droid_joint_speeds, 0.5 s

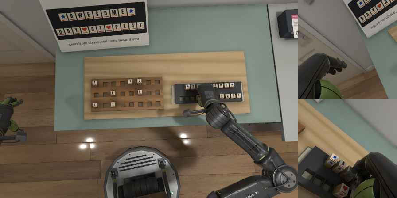R joints 69 82 -64 122 62 -71 52, 445 -369 69, 0 0 -100, 99 -17 0, 20, tips 15 22 124, 15 71 125, 7 43 68, -10 41 61, -22 40 54. L joints 95 63 -59 106 77 -96 38, 481 312 244, 0 0 -100, -100 0 0, 96, tips 15 12 123, 21 -106 124, 4 -106 125, -13 -107 122, -28 -104 102. Torso joints 292. Base. Camera 329 -125 1060, 15 -3 -99, -20 -98 -1

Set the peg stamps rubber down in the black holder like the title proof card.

[0.26, -0.49, -0.08, 0.12, -0.11, -0.48, 0.41, 0.80, 0.000, 0.000, 0.000, 0.000, 0.000, 0.000, 0.000, -0.001, 0.008, 0.000, -0.001, 0.005, -0.001, 0.000, 0.005, 0.00, 0.00, 0.00, 0.00, 0.00, 0.00, 0.00, 0.00, 0.000, 0.000, 0.000, 0.000, 0.000, 0.000, 0.000, 0.000, 0.000, 0.000, 0.000, 0.000, 0.000, 0.000, 0.000, 0.002, 0.000, 0.000, 0.000]
